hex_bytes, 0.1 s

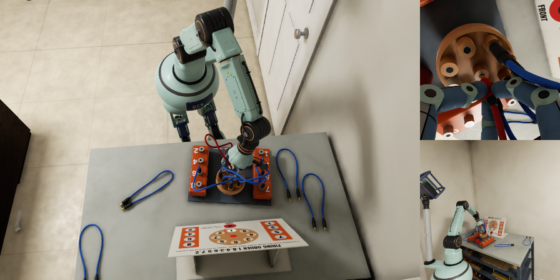R 80 1071 457, -25 95 -19, -79 -32 -53, 7, tips 0 -12 142, 10 5 142, -10 5 142. Base. Camera 1213, 0 87 49, 100 0 0

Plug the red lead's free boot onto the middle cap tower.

7F6807817800800800C72800800800800800800800800800800800800
